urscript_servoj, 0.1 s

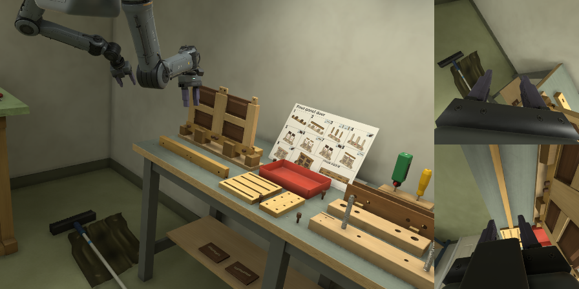R joints 16 -2 -26 87 -22 -108 -44, 465 -91 1053, 0 -23 -97, 100 0 0, 46. L joints -12 48 -18 109 -9 -56 -79, 454 395 1038, 57 23 -79, 68 -67 30, 58. Torso joints 775. Base. Camera -600 -1251 1452, 69 64 -34, 70 -70 12
servoj([0.2709, -0.0262, -0.4464, 1.5124, -0.3902, -1.8892, -0.7628]) # right
rq_move(129) # right
servoj([-0.2137, 0.8405, -0.3145, 1.9010, -0.1612, -0.9758, -1.3721]) # left
rq_move(99) # left
set_torso([0.775])
set_base([0.000, 0.000, 0.0000])

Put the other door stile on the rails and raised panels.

servoj([0.2852, 0.0093, -0.5299, 1.4057, -0.3792, -1.7832, -0.6965]) # right
servoj([-0.2132, 0.8403, -0.3135, 1.9004, -0.1628, -0.9748, -1.3716]) # left
set_base([0.000, 0.000, 0.0001])
